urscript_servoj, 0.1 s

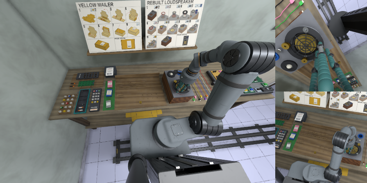R joints 84 -73 18 120 -13 49 59, 375 -213 989, -1 0 -100, -99 -13 1, 32. Torso joints 795. Base. Camera 8 162 1614, 52 -5 -85, -10 -100 0
servoj([1.4633, -1.2736, 0.3217, 2.0864, -0.2236, 0.8629, 1.0249])
rq_move(192)
set_torso([0.795])
set_base([0.000, 0.000, 0.0000])

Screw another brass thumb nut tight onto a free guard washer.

servoj([1.4631, -1.2733, 0.3221, 2.0860, -0.2236, 0.8631, 1.0268])
rq_move(190)
set_base([0.000, 0.000, 0.0001])
